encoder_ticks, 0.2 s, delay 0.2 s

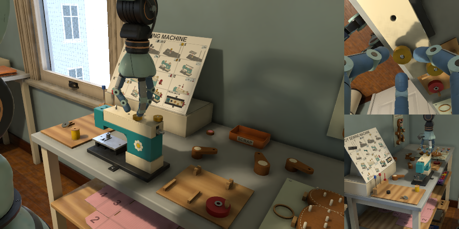R joints -4 7 121 -1 44 66, 372 31 184, 0 0 -100, 48 -88 0, 35, tips 0 -26 147, 22 13 146, -22 13 146. Torso joints 271. Base. Camera -125 -429 435, 76 53 -37, 58 -81 5
1997,2129,3427,2042,2545,2802,35,0,-26,147,22,13,146,-22,13,146,271,0,0,2048

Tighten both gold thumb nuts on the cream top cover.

2007,2126,3415,2044,2560,2802,35,0,-26,147,22,13,146,-22,13,147,271,0,0,2048
